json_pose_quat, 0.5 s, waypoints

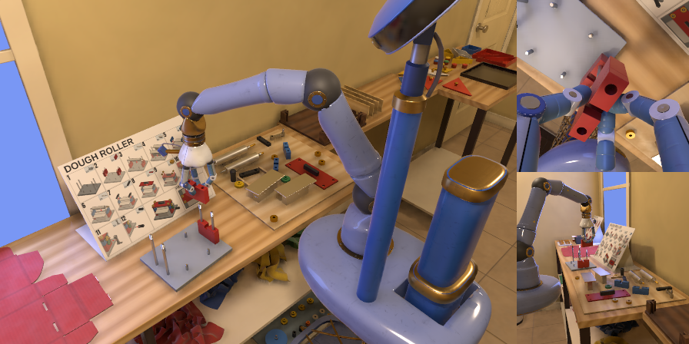R 434 311 186, -1 4 -100, 25 -97 -4, 12, tips 0 -21 146, 7 8 142, -7 8 142. Base. Camera -396 796 909, 62 -53 -58, -66 -75 -1
{"arm": {"position": [0.434, 0.311, 0.186], "rotation": [0.020, -0.992, -0.124, 0.003], "gripper": 0.012, "thumb": [0.000, -0.021, 0.146], "index": [0.007, 0.008, 0.142], "middle": [-0.007, 0.008, 0.142]}, "base": [0.000, 0.000, 0.000]}

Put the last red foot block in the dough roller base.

{"arm": {"position": [0.384, 0.477, 0.177], "rotation": [0.033, -0.998, -0.056, 0.006], "gripper": 0.000, "thumb": [0.000, -0.006, 0.139], "index": [-0.001, 0.000, 0.136], "middle": [0.000, 0.000, 0.136]}}
